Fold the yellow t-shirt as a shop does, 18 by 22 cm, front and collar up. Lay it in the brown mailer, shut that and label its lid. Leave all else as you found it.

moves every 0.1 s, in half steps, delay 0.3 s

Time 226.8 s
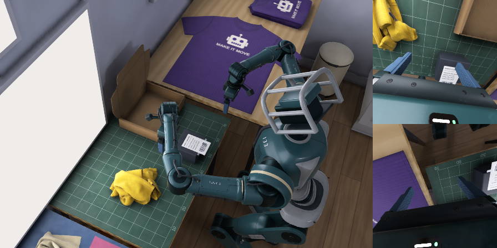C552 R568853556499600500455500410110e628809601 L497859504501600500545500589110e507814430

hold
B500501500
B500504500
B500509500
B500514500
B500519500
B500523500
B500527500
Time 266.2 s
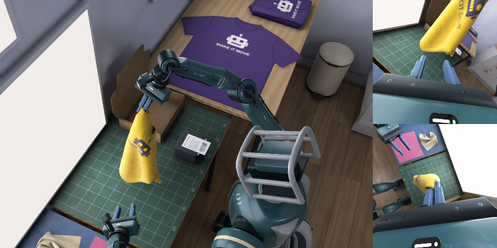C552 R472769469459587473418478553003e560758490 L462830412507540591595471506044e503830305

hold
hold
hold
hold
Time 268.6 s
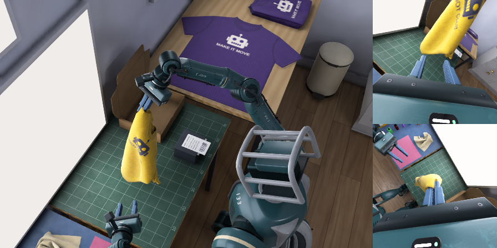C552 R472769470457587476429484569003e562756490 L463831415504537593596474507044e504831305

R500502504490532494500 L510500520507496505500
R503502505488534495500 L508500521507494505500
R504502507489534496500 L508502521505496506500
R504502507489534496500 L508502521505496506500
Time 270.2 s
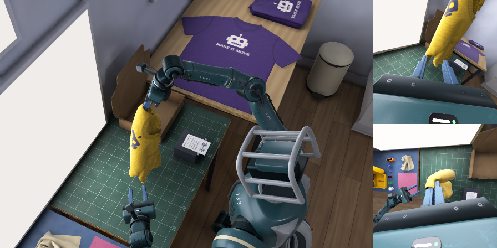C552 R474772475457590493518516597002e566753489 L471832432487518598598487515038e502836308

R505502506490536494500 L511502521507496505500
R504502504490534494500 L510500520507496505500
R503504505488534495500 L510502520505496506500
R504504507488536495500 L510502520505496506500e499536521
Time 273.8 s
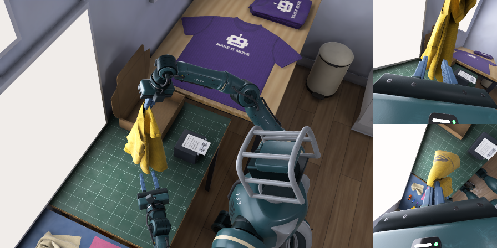C552 R477774480470595502590528534003e561755485 L478833448475497597597500525035e504862326

hold
hold
hold
hold
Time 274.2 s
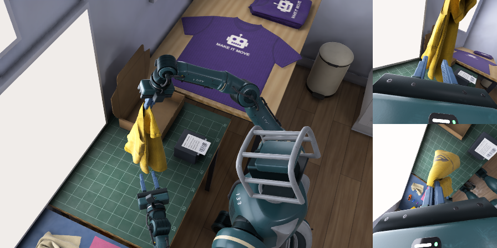C552 R477774480470595502590528534003e561755485 L478833448475497597597500525035e504862326

hold
hold
hold
hold
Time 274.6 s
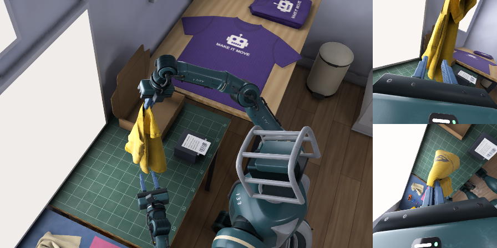C552 R477774480470595502590528534003e561755485 L478833448475497597597500525035e504862326

hold
L499492503500500500497
L498482505
L496470509
L493464513
L493460517
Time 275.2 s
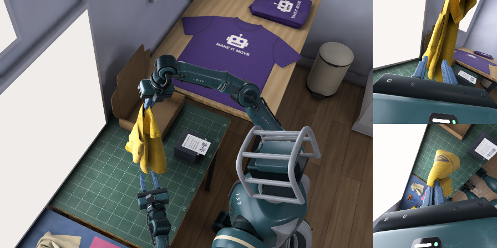C552 R477774480470595502590528534003e561755485 L478832448475497597597500525033e504862326

L493458521
L490460525500500500497
L488466526
L491470527
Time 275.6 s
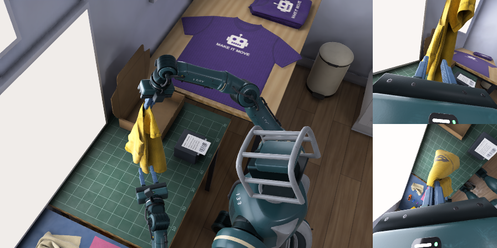C552 R477774480470595502590528534003e561755485 L477825450475497597597500525032e500860330

L491474527
L490480530
L489486532
L489490532
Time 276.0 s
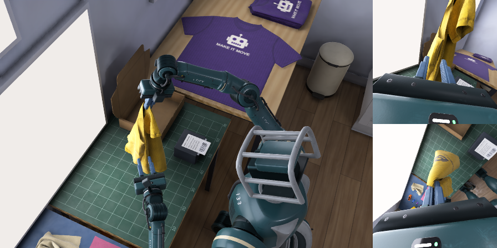C552 R477774480470595502590528534003e561755485 L475817456475497597597500525029e494858339

L490492534
L491496536
L491496536
L493498526
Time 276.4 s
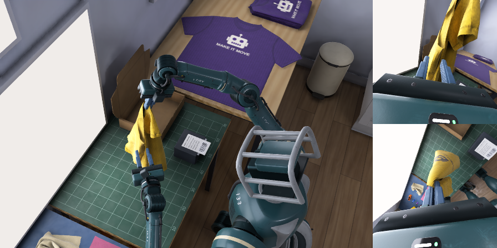C552 R477774480470595502590528534003e561755485 L473814462475497597597500525029e491857347

L496498518
L498500510
hold
hold
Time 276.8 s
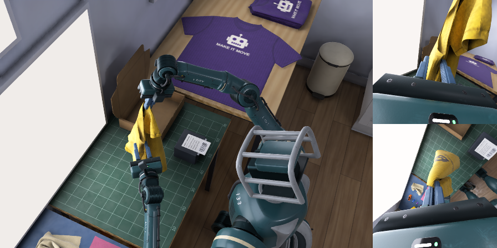C552 R477774480470595502590528534003e561755485 L471813469475497597597500525029e490857354

hold
hold
hold
hold
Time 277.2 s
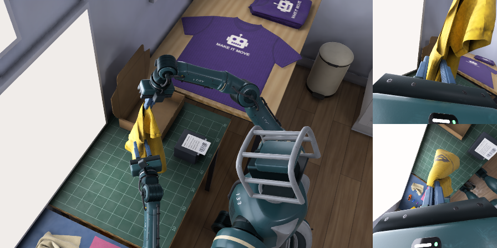C552 R477774480470595502590528534003e561755485 L471813471475497597597500525029e489857355

hold
hold
hold
hold
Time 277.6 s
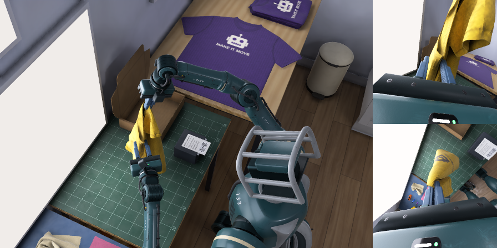C552 R477774480470595502590528534003e561755485 L471813471475497597597500525029e489857355

hold
hold
hold
hold
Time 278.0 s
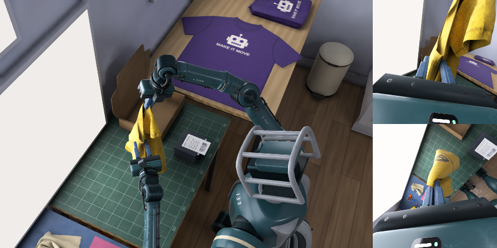C552 R477774480470595502590528534003e561755485 L471813471475497597597500525029e489857355

hold
L493500499
L487500496
L480504496
L477506498
L477512507
L482516513
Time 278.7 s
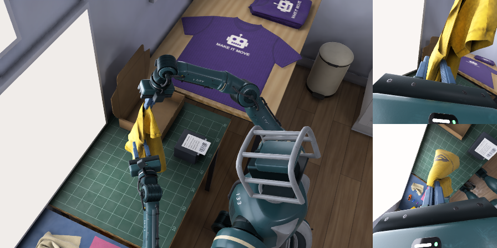C552 R477774480470595502590528534003e561755485 L469813470475497597597500525029e489856355

L487524515
L491526513
L494528510
L497528508
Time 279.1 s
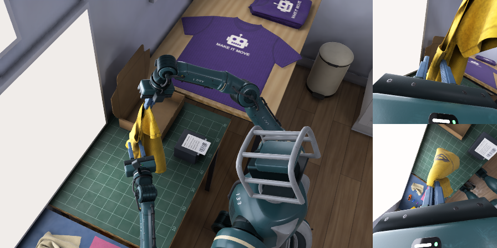C552 R477774480470595502590528534003e561755485 L465816472475497597597500525029e489855354

L499530507
L500532504
L499532503
L499530503
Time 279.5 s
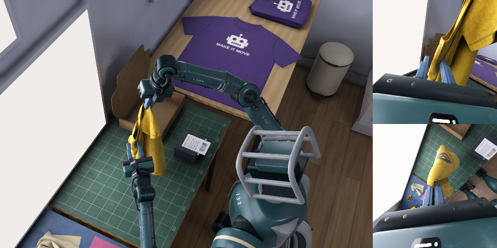C552 R477774480470595502590528534003e561755485 L463821474475497597597500525029e490857355

L499524503
L501516502
hold
hold
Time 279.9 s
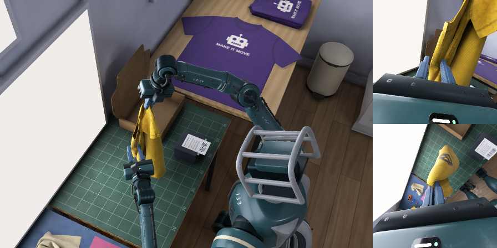C552 R477774480470595502590528534003e561755485 L463828475475497597597500525029e492860354

L500500500
hold
hold
hold
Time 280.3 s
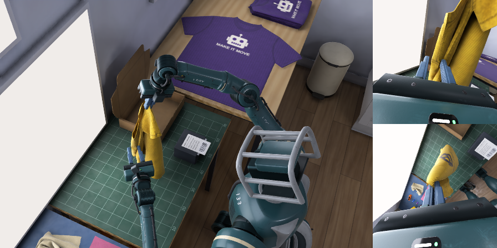C552 R477774480470595502590528534003e561755485 L463830475475497597597500525029e492861354

hold
hold
hold
hold
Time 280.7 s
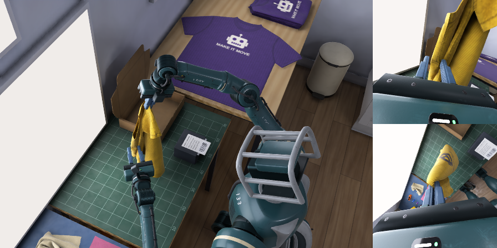C552 R477774480470595502590528534003e561755485 L463830475475497597597500525029e492861354

hold
hold
hold
hold
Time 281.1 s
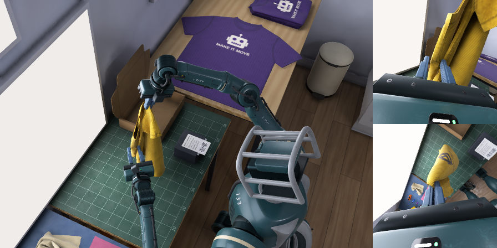C552 R477774480470595502590528534003e561755485 L463830475475497597597500525029e492861354

hold
hold
hold
hold
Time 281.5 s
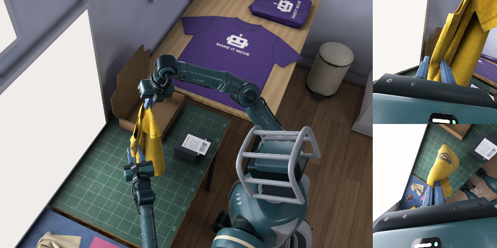C552 R477774480470595502590528534003e561755485 L463830475475497597597500525029e492861354

hold
L503500492500504500500
L505498484500508500500
L509496473500512500500
L513494469500516500500
L513496471500516500500
L505498479500512500500
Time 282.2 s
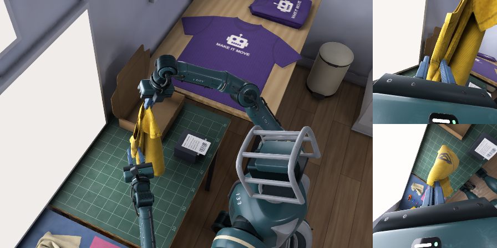C552 R477774480470595502590528534003e561755485 L464830473478497598598500522029e491858351

L504500485500510500500e483442470
L504498485500510500500e489454474
L503498487499512498500e500488487
L502498490499518498500e514538506
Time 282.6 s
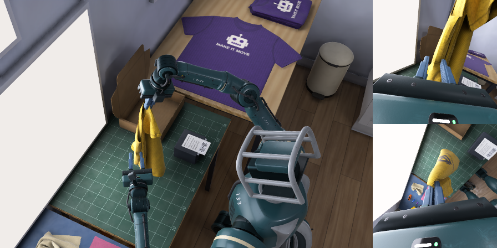C552 R477774480470595502590528534003e561755485 L466829468488497599599500512029e487846341

L505496493500524500500e520562521
L506496495500526500500
L504496496500524500500
L504496496500524500500
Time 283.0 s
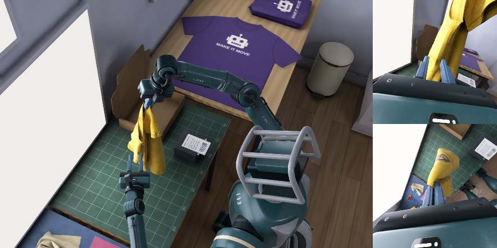C552 R477774480470595502590528534003e561755485 L467829465499498600600499501029e486844338

L503496496500524500500
L502496499500524500500
L502496499500524500500
L502498499500526500500
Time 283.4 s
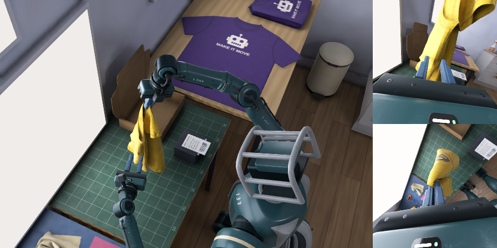C552 R477774480470595502590528534003e561755485 L468828464517497599599499483029e489852344

L499498498500524500500
L498498501500522500500
L496498502500518500500
L496498502500512500500
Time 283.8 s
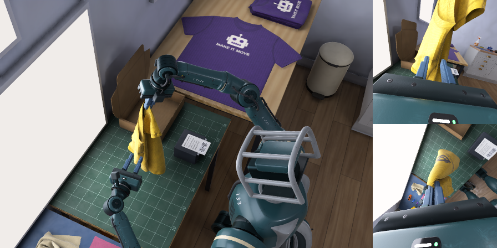C552 R477774480470595502590528534003e561755485 L468827463534497594594500465029e487852351

L498500501500508500500
hold
hold
hold
